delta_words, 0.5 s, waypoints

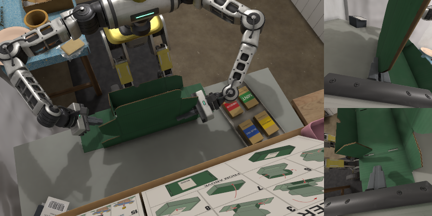R -239 974 400, 60 77 22, 34 0 -94, 0. L 72 941 409, -91 26 -32, -33 2 94, 3. Base. Camera 1821, 1 90 43, 100 -1 0

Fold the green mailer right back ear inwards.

R left 4 down 3 near 108 tipaway 3 tipright 9 L left 1 down 13 away 1 tipaway 1 close 2 B500500500
